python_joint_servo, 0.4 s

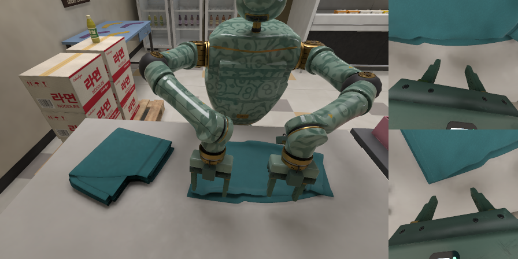R joints 116 25 -113 77 -107 83 -144, 639 -165 888, 18 -2 -98, 17 99 1, 80. L joints 106 10 -96 66 115 -95 77, 640 46 886, 17 -2 -98, 13 99 0, 60. Torso joints 222. Base. Camera 956 -178 1387, -76 -7 -65, -8 100 -2
right.servo_j([2.029, 0.442, -1.968, 1.351, -1.872, 1.456, -2.510])
right.gripper.move(0.080)
left.servo_j([1.847, 0.182, -1.677, 1.147, 2.014, -1.651, 1.344])
left.gripper.move(0.060)
torso.move(0.222)
base.move(0.000, 0.000, 0.000)

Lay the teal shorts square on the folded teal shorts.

right.servo_j([2.048, 0.480, -1.971, 1.446, -1.890, 1.455, -2.453])
right.gripper.move(0.091)
left.servo_j([1.849, 0.186, -1.678, 1.158, 2.015, -1.651, 1.351])
left.gripper.move(0.091)
